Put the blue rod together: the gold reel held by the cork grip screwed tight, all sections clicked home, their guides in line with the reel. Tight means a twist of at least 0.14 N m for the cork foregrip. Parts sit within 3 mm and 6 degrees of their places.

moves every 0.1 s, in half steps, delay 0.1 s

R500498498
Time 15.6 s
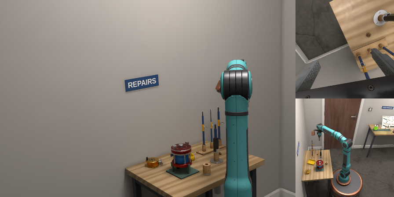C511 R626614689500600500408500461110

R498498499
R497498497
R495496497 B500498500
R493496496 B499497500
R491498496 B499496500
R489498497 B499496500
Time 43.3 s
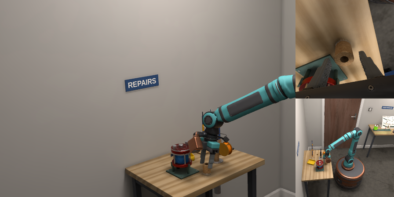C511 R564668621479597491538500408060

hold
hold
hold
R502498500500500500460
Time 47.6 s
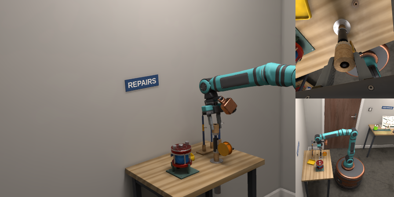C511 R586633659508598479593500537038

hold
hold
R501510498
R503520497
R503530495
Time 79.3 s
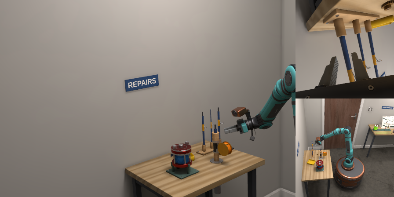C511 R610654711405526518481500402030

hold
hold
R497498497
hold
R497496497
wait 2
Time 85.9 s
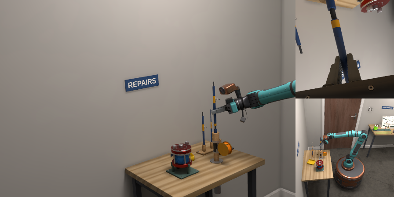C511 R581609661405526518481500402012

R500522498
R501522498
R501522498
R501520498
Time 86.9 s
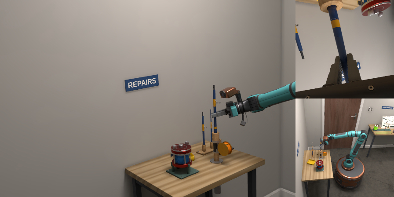C511 R581613661405525518481500402012

R500500498
R500496498
R500494498
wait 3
R500494498500500500518
hold
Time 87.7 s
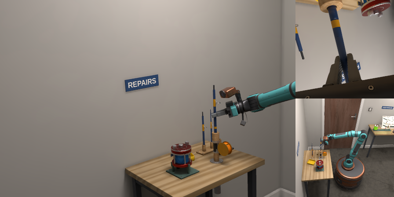C511 R581613661405526518481500402012

hold
hold
R510494498
R527490493
R550494494500502500500
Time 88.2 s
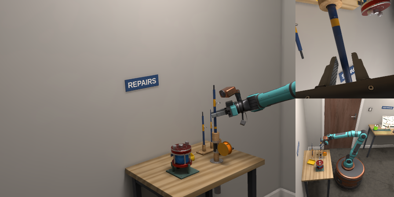C511 R582613661405526518481500402030

R567508497500504502500
R569532520501508506500
R561556553501512510500
R535578580499514513500
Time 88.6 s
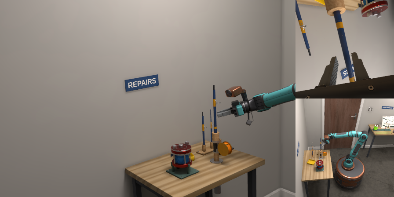C511 R591615662405524520479500402030

R503592594500516515500
R475604591501518514500
R459612584505520511500
R455614575506522509500
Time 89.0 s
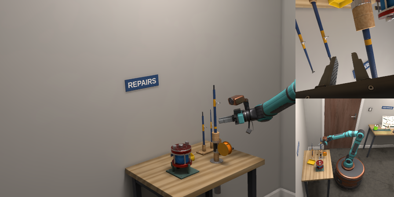C511 R592629676406516529471498404030

R456612569508522508500
R461598557508520508500
R468576543506516507500
R476548529503512505500
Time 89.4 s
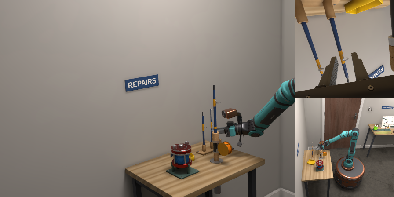C511 R585645686408511538461500408030

hold
hold
hold
hold
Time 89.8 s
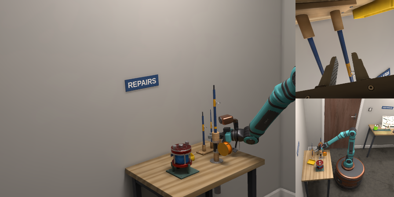C511 R582652690410508543457500410030

R487500505
R472500513
R456502521
R450502523
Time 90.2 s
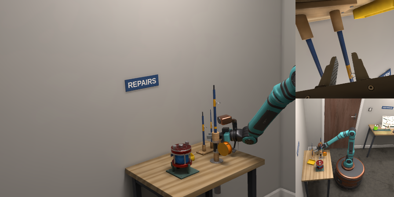C511 R579652692410509543456500410030

R452500522
R457500519
R472500513
R485498506
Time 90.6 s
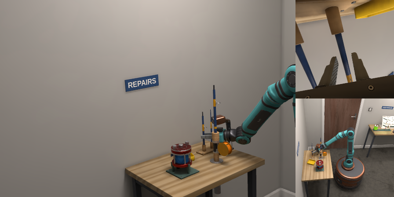C511 R572653695410509543456500410030

hold
hold
R500498498500500500470
hold
hold
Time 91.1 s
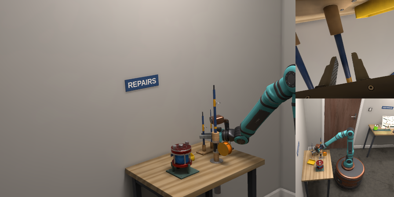C511 R571653696410509543456500410012

hold
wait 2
R501476498
R501452498
R503420497500498500500
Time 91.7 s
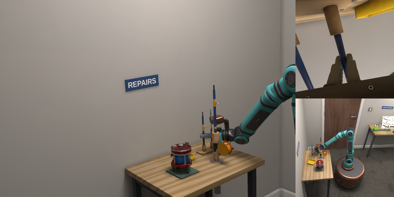C511 R571651696410509543456500410010

R509400494498494500500
R524380488494490501500
R545364480490488502500
R564356469486490501500
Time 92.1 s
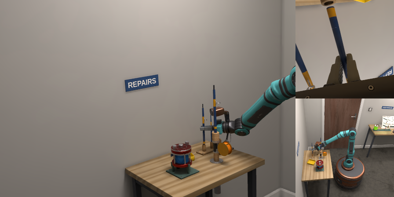C511 R573636695409509540460498409010

R575356461483494498500
R579356453481500499500
R578358449481502497500
R572358443483504498500
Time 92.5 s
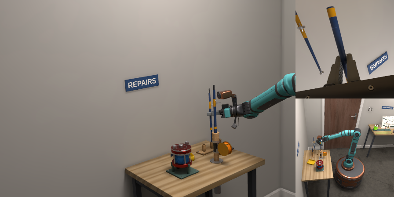C511 R584613689408513536463489408010

R567356440
R556352436
R545348435502502500500
R528346433510502499500
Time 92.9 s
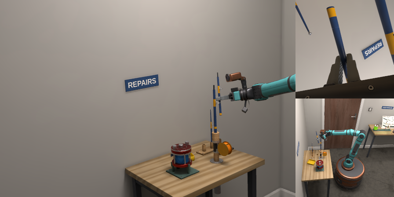C511 R595590680408516536461484409010

R512344433516502500500
R488342437521502501500
R465344443521502501500
R437358454519504501500
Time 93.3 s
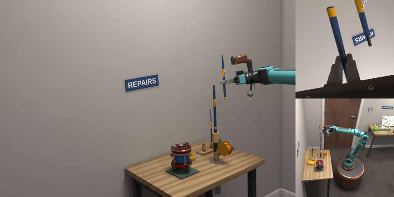C511 R597566670409514539460492409010

R419378465517506502500
R422416470513506503500
R439456472
R466484478505502503500
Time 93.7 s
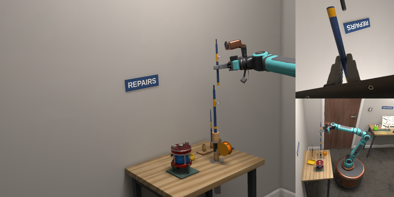C511 R585547664410510542457499410010

hold
hold
hold
hold
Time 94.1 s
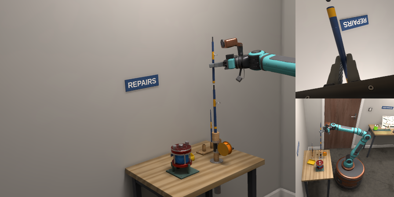C511 R582547662410508543457500410010

R500502500
R500506500
R500508498
R501510498
R501510498
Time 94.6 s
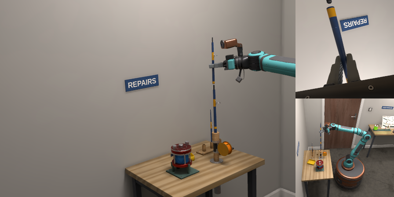C511 R581548662410508543457500410010

R501512498
R501510498
R501512498
hold
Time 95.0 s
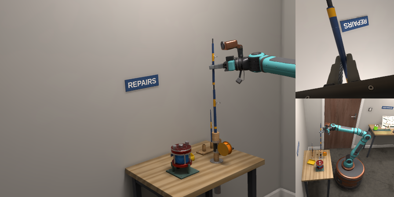C511 R582549662410507543457500410010

hold
R498514500
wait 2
R498506500
R498500500
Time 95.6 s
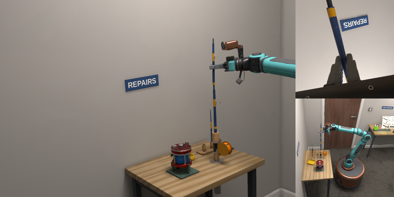C511 R582549662410507543457501410010

R498494500
R500490500
hold
hold
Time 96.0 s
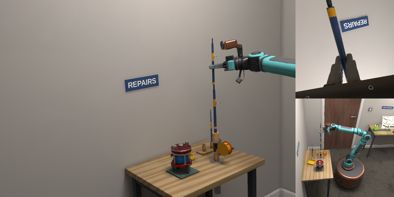C511 R581548662410508543457500410010

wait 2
R501500498
R501502498
R501506498
R501510498
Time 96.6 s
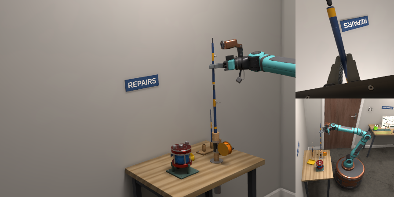C511 R582548662410508543457500410010

R500512498
R500512498
hold
hold
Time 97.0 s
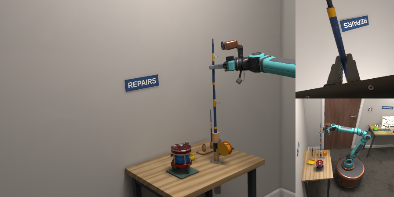C511 R582549662410507543457501410010

hold
R498506500
R498500500
R498494500
R500490500
R501488498
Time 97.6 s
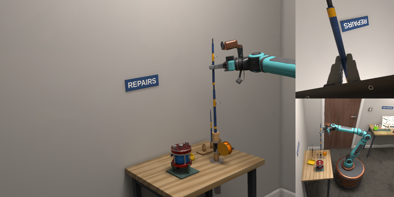C511 R581549662410508543457500410010

hold
hold
hold
hold
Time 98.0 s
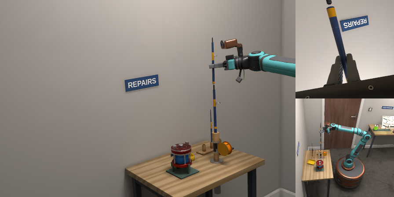C511 R582547662410508543457500410010

R500500498
R498504499
R498508499
R498512499
R500512498
R501512498
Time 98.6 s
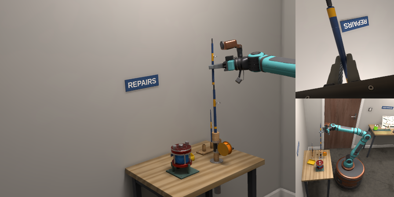C511 R581549662410508543457500410010

hold
hold
hold
R498506500
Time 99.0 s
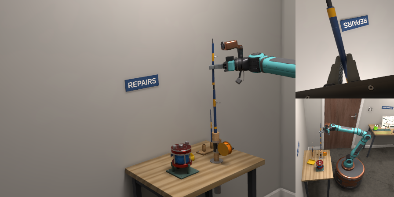C511 R581549662410507543457501410010

R498500500
R498494500
R500490500
R501488498
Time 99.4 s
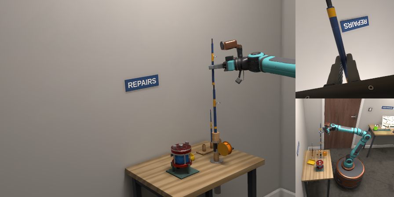C511 R581549662410508543457500410010

R501490498
hold
hold
hold
R505500497
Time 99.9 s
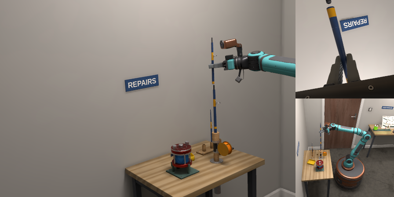C511 R581547662410508543457500410010

R507504494
R507508494
R505510495
R501512498
R501510498
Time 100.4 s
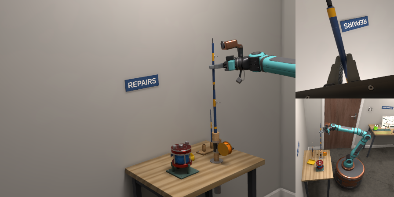C511 R582549662410508543457500410010

R501508498
hold
R501500498
hold
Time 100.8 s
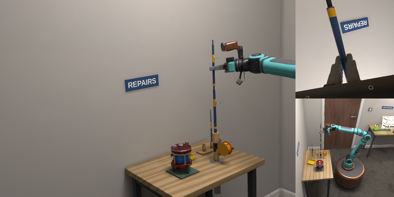C511 R582550662410508543457500410010

hold
R501506498
R501512498
R501520498
R501522498
R500522498
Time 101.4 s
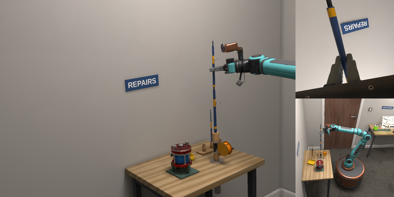C511 R582553662410508543457500410010

R501522498
R501520498
R502522500
hold
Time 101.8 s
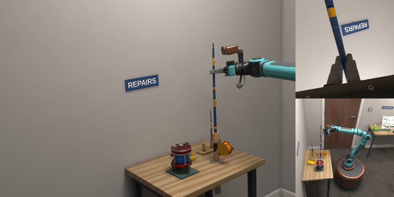C511 R582555662410507543457501410010

hold
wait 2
R500514500
R500506500
R500502500
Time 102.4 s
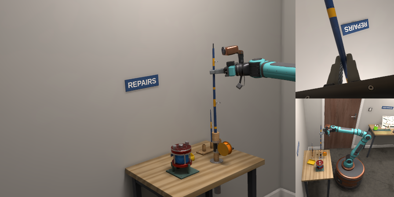C511 R582555662410507543457500410010

R500496500
hold
R501494498
hold
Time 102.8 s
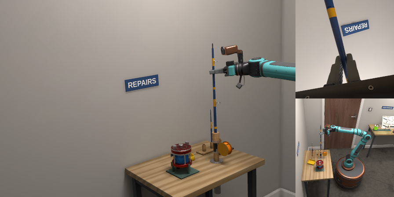C511 R582555662410508543457500410010

hold
R503494497500500500520
hold
hold
hold
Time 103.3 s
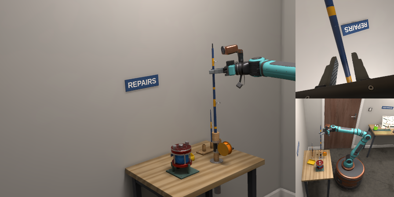C511 R582554662410508543457500410030

R503498497
R518496489
R538496480
R562512476500500498500
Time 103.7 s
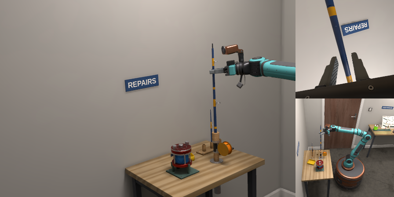C511 R584554661410508543457500410030

R575534479499498496500
R567572504499494494500
R549606529497492495500
R529634550497492495500
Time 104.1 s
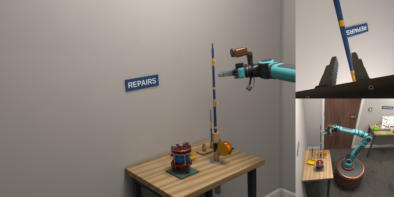C511 R595563660409510541459500409030

R515644560496492493500
R509646562496492493500
R505646563496492493500
R505646561496490493500
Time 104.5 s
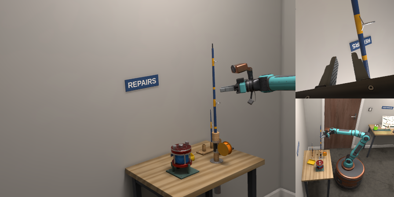C511 R596583669408514537462500407030

R505646559496490493500
R507644560498490492500
R509646560498490492500
R509644560499488494500
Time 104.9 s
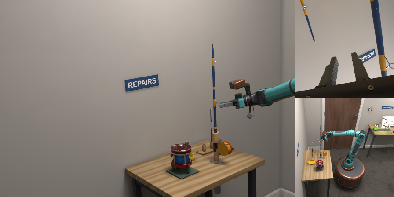C511 R597607679407518532467500405030

R511644561499488494500
R510642564499488494500
R508642566498488492500
R502636565498488492500
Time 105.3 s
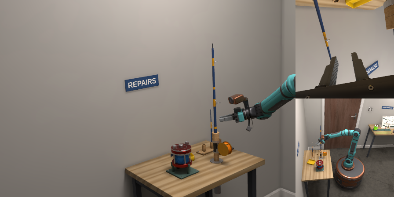C511 R598630689406521526474500404030

R495626563498488492500
R488600550499490494500
R485570537499492494500
R486538520
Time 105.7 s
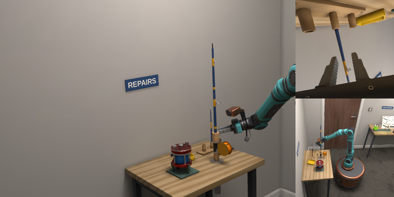C511 R597652700405525519480500402030

hold
hold
hold
hold
R484502502
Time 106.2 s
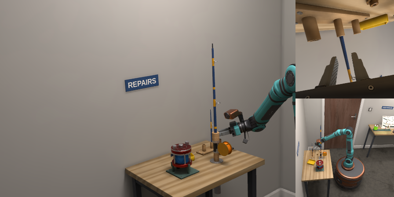C511 R596654701405526518481500402030

R470506505
R455512509
R449514509
R449512509
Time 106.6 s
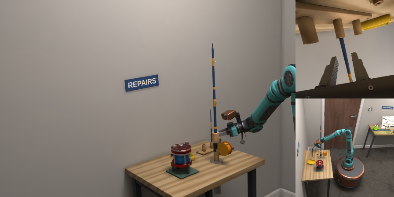C511 R591655702405526518481500402030

R454510507
R468504506
hold
hold
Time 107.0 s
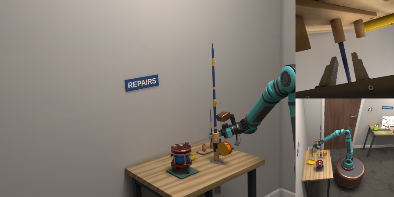C511 R584657704405526518481500402030

R500498498
R501498498500500500470
hold
hold
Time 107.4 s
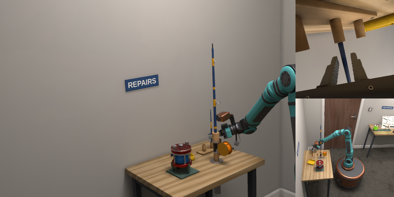C511 R584657704405526518481500402008

hold
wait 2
R500478498
R500454498
R500426498
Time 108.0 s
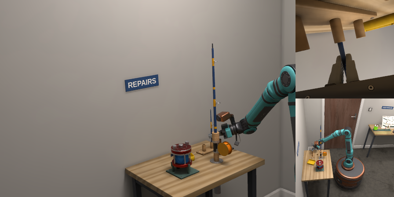C511 R584657704405526518481500402007

R500406498
R499384494
R499364490
R499350482
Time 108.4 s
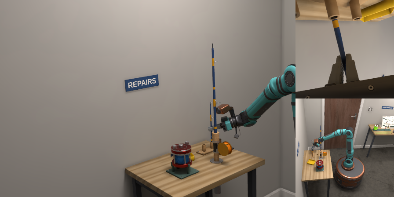C511 R584644704405526518482500402007

R498342474
R497342466
R496342460
R497344455
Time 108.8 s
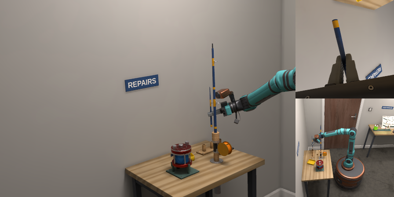C511 R584617700405527518481500402007

R496344453
R496344452
R496344450
R496344450
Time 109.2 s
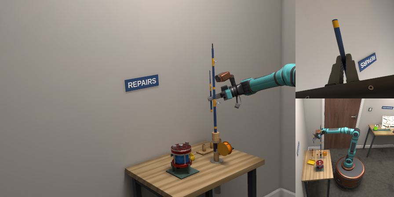C511 R583595693405526518481500402007

R498344451
R498344453
R499344455
R497342455
